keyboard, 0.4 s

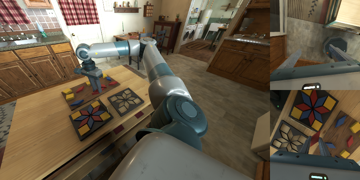R -261 416 478, -1 100 1, -91 -1 41, 34. L -504 280 -290, 0 100 0, 52 0 85, 128. Base. Head -59 41. Camera 538, 0 66 75, 100 0 0

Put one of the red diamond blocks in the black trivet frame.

R> d86 f16 s18 q9 x8
